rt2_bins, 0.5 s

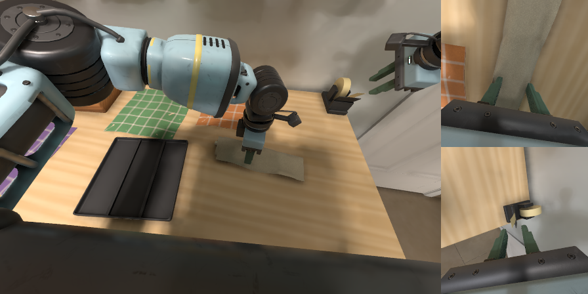R 653 -406 165, 50 0 -87, 87 -3 50, 30. L 471 -58 38, -3 -1 -100, -99 16 2, 51. Base. Head 5 55. Camera 207 6 432, 57 5 -82, 9 -100 0

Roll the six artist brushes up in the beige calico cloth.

0 128 128 128 128 128 128 185 143 121 124 129 135 117 94 128 128 128 128 128
